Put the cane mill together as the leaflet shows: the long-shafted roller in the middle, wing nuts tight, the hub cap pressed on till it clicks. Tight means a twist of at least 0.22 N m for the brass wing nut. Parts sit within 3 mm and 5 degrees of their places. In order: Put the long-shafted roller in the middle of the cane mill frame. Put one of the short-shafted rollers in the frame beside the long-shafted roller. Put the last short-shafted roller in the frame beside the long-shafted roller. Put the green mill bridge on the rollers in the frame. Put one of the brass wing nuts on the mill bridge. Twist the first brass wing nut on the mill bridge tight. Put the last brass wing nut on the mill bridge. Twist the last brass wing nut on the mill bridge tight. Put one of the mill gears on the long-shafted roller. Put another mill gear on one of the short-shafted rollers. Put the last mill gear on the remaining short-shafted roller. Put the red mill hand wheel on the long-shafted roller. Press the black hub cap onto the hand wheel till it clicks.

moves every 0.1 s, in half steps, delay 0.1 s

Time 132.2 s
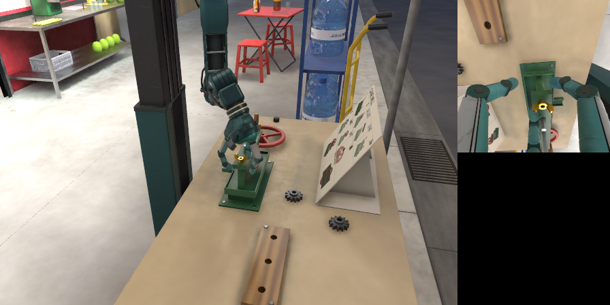C530 R506639475502600509436495577065t500461652i534520653m462522653e488607543

R452500498m505497500
R453500523m506496500
R469500543
R492502554m503498500
R521504547m499500500
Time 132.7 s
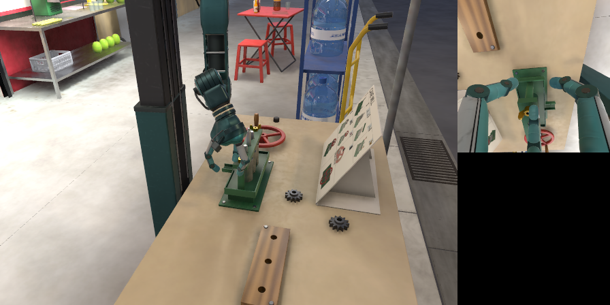C530 R497639475503600508437496577060t500461652i534520653m469518652e488607544

R543504533
R550502504m496502500
R545500477m495503500
R525500455
R500500448m498501500
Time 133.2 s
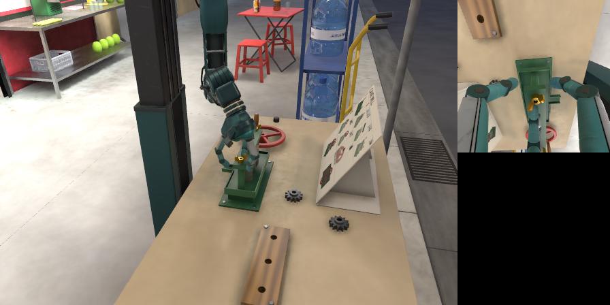C530 R505639480502600508436495577062t500461652i534520653m466519652e487607549

R475500457
R457500475m503498500
R452500502m506497500
R455502527m506496499
R477500547m506497499
